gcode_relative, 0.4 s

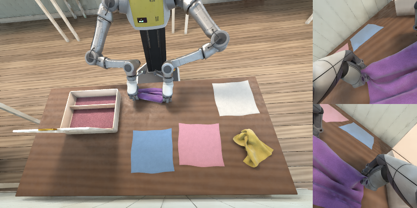R 596 -117 26, -1 0 -100, 99 -11 -1, 0, tips 18 47 132, 26 60 135, 6 57 134, -11 54 132. L 624 94 26, 0 0 -100, -100 6 0, 0, tips 18 -45 132, 25 -60 134, 6 -59 134, -12 -57 132. Base. Camera 1143 103 999, -44 -7 -89, 1 100 -9

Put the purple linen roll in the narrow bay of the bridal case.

T1 G91 G1 X0.4 Y1.0 Z12.6 A0.0 B0.0 C0.5 S0.0
T1 M100 (thumb) 0.0 1.2 -0.6
T2 G91 G1 X-0.3 Y-1.4 Z12.5 A0.3 B0.4 C0.3 S0.0
